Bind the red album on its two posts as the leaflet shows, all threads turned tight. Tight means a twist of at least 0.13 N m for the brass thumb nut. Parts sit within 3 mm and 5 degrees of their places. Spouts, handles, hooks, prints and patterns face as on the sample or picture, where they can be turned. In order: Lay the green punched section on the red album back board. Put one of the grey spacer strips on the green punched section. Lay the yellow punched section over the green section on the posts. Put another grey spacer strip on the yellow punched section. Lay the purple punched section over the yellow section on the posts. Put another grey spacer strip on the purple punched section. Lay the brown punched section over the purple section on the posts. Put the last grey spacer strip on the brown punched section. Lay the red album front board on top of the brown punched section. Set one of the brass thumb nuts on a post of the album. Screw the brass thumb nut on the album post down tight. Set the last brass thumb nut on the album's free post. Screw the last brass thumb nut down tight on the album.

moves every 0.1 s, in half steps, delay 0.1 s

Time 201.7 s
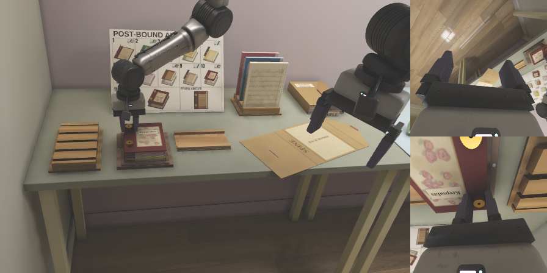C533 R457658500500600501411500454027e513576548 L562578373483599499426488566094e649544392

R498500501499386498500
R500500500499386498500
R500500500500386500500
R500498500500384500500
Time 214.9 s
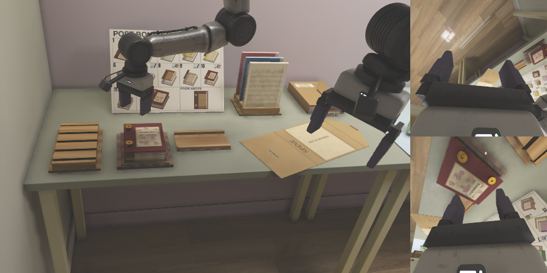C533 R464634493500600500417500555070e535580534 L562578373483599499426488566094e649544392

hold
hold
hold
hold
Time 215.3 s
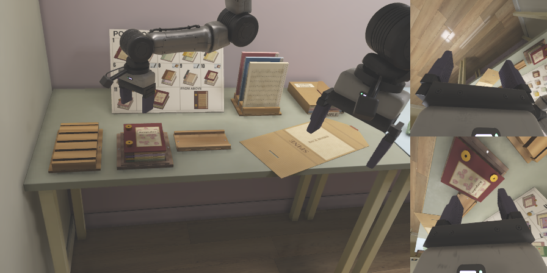C533 R464633493500600500417500556070e535580533 L562578373483599499426488566094e649544392

hold
hold
hold
hold
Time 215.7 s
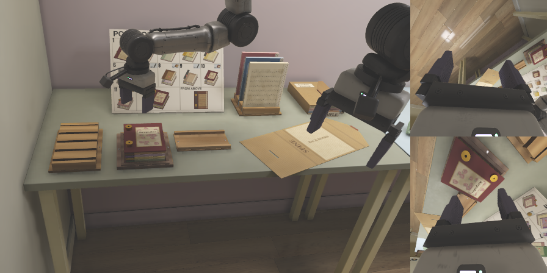C533 R464633493500600500417500556070e535580533 L562578373483599499426488566094e649544392

hold
hold
hold
hold
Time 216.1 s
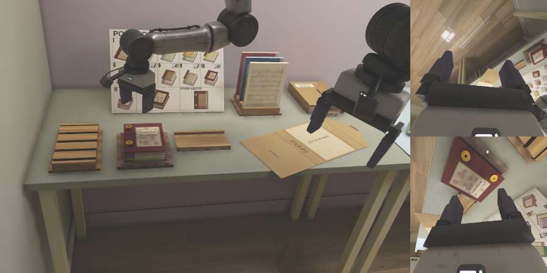C533 R464633493500600500417500556070e535580533 L562578373483599499426488566094e649544392

done
